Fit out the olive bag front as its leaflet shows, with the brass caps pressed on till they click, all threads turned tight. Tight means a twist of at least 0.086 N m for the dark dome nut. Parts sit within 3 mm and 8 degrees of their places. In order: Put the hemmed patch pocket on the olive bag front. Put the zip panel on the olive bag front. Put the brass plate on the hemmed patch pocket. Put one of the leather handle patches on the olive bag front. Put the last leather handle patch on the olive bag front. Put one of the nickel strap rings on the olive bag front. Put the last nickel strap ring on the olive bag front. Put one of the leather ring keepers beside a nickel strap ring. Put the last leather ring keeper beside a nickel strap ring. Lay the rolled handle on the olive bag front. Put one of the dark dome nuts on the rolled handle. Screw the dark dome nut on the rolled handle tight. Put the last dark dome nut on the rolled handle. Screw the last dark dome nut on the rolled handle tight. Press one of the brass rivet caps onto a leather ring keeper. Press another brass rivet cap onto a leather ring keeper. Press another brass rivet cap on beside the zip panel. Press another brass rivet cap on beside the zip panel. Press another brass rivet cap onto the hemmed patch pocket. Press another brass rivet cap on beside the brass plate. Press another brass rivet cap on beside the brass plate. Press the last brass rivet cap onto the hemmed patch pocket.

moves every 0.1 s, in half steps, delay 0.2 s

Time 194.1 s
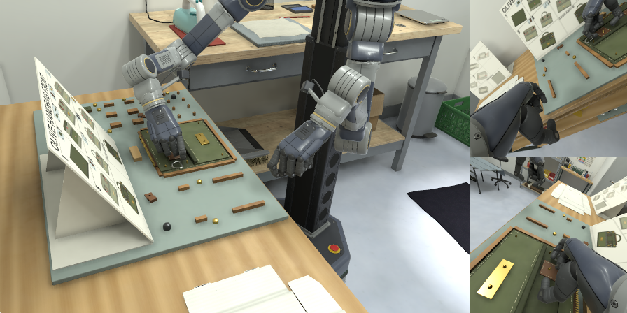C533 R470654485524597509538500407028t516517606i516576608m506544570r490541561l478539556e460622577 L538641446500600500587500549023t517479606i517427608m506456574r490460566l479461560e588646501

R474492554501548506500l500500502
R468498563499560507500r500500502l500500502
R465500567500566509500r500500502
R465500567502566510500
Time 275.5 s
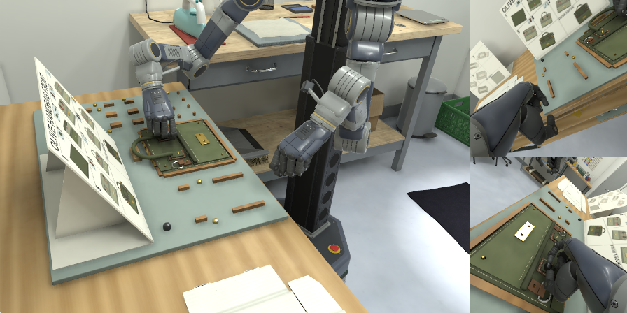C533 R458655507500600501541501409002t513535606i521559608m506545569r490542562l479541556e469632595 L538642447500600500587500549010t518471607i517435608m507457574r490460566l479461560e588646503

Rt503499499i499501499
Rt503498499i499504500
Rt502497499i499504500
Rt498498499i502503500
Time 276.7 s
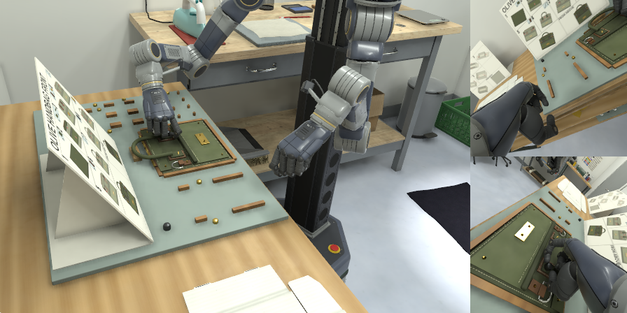C533 R458655507500600501541501409000t507536606i528558607m506545569r490542562l479541556e469632595 L538642447500600500587500549010t518471607i517435608m507457574r490460566l479461560e587646503

Rt505503499i497496498
Rt505503498i496496497
Rt506502498i496496498
Rt507503498i496496498
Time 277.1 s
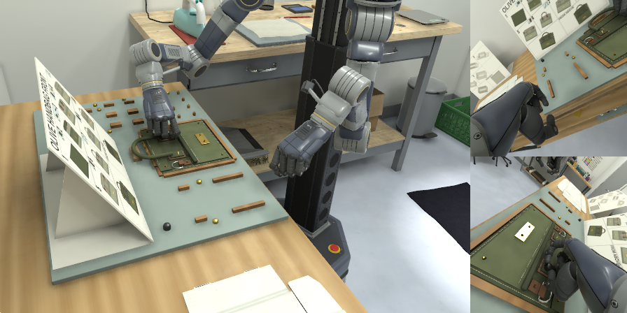C533 R458655507500600501541501409000t509537606i525558608m506545569r490542562l479541556e469632595 L538642447500600500587500549010t518471607i517435608m507457574r490460566l479461560e588646503

Rt507503498i496496498
Rt507504498
Ri498496498
Rt504499500i498500500
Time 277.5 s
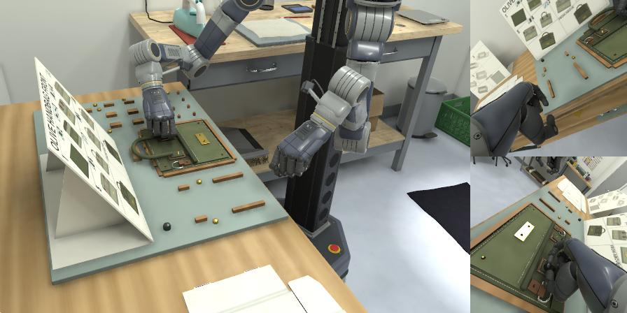C533 R458655507500600501541501409002t513535606i520559608m506545569r490542562l479541556e469632595 L538642447500600500587500549010t518471607i517435608m507457574r490460566l479461560e587646503

Rt503498499i498503500
Rt503497499i499504500
Rt499498499i501503500
Rt494499500i505502500
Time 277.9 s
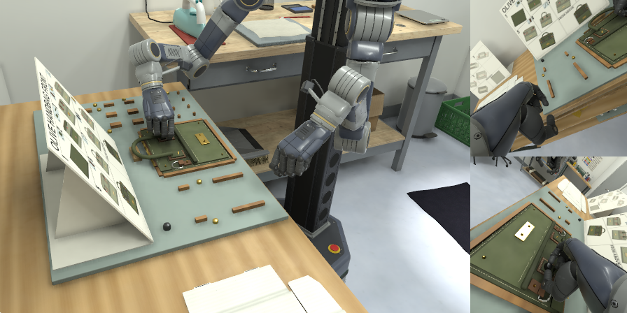C533 R458655507500600501541501409006t517533606i518561607m506545569r490542562l479541556e469632595 L538642447500600500587500549010t518471607i517435608m507457574r490460566l479461560e587646503

Rt490501500i509499500
Rt489503500i510496500
Rt493504500i506495500
Rt499505500i501494500
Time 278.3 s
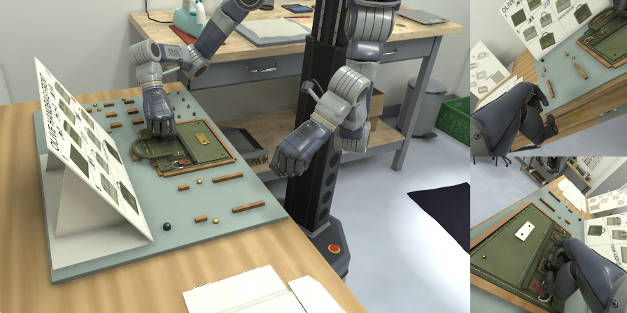C533 R458655507500600501541501409007t510532606i525563607m506545569r490542562l479541556e469632595 L538642447500600500587500549010t518471607i517435608m507457574r490460566l479461560e587646503

Rt504507499i496494499
Rt505507498i495493498
Rt505504499i496495498
Ri497496498
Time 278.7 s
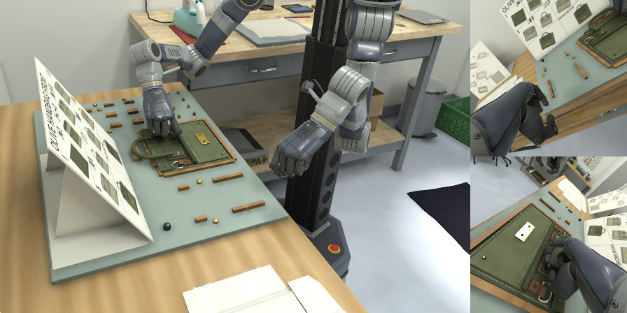C533 R458655507500600501541501409000t508537606i527557607m506545569r490542562l479541556e469632595 L538642447500600500587500549010t518471607i517435608m507457574r490460566l479461560e587646503

Rt505502499i496496498
Rt506502498i496496498
Rt507502498i496496498
Rt507503498i496496498
